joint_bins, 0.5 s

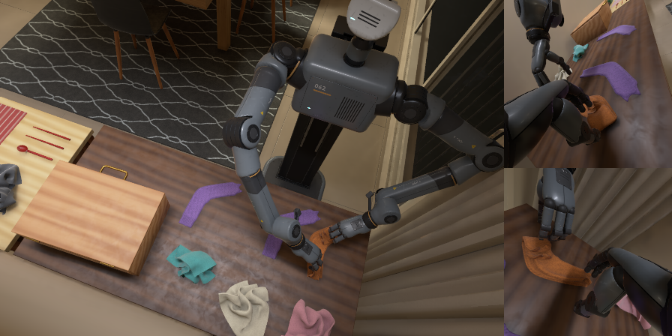R joints 87 24 -125 74 0 13 91, 535 96 896, 2 1 -100, 17 99 1, 60, tips 17 8 123, 27 85 125, 6 85 124, -16 85 121. L joints 14 83 -69 123 19 -11 33, 391 205 869, 5 -7 -100, -63 77 -9, 46, tips 17 -15 124, 26 -78 125, 6 -77 124, -15 -78 121. Torso joints 772. Base. Camera 861 -95 2074, -45 -9 -89, -34 94 8

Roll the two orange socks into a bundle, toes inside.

128 128 128 127 128 128 128 161 128 128 128 128 128 128 128 128 128 128 128 128 92 102 154 107 102 142 126 93 128 126 128 127 131 128 128 130 128 128 130 128 128 128 128 128
